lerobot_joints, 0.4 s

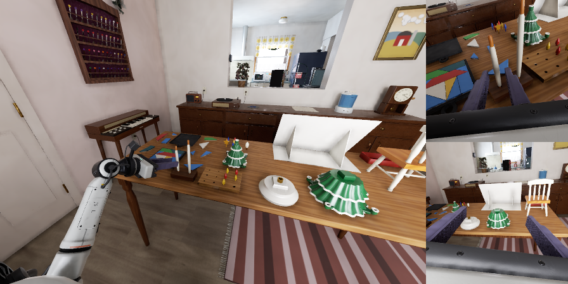R joints -2 41 81 137 -73 90 8, 324 -381 335, 90 41 -12, 38 -90 -22, 128. L joints 0 28 42 111 -120 69 -29, 516 501 92, 91 -10 -40, -11 -99 -1, 35. Torso joints 217. Base. Head 32 26. Camera 148 49 467, 76 48 -44, 53 -85 0
{"right_j1.pos": -1.8, "right_j2.pos": 41.2, "right_j3.pos": 80.6, "right_j4.pos": 136.9, "right_j5.pos": -72.6, "right_j6.pos": 90.2, "right_j7.pos": 8.3, "right_grip.pos": 100, "left_j1.pos": 0.4, "left_j2.pos": 28.5, "left_j3.pos": 41.6, "left_j4.pos": 110.9, "left_j5.pos": -119.5, "left_j6.pos": 69.2, "left_j7.pos": -29.2, "left_grip.pos": 27, "t1.pos": 216.7, "forward.pos": 0.0, "left.pos": 0.0, "turn_left.pos": 0.0, "pan.pos": 31.9, "tilt.pos": 26.0}

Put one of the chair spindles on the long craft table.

{"right_j1.pos": -1.8, "right_j2.pos": 41.2, "right_j3.pos": 80.6, "right_j4.pos": 136.9, "right_j5.pos": -72.6, "right_j6.pos": 90.2, "right_j7.pos": 8.3, "right_grip.pos": 100, "left_j1.pos": 2.4, "left_j2.pos": 28.5, "left_j3.pos": 38.6, "left_j4.pos": 108.1, "left_j5.pos": -121.3, "left_j6.pos": 67.1, "left_j7.pos": -29.6, "left_grip.pos": 27, "t1.pos": 216.7, "forward.pos": 0.0, "left.pos": 0.0, "turn_left.pos": 0.0, "pan.pos": 31.9, "tilt.pos": 26.0}
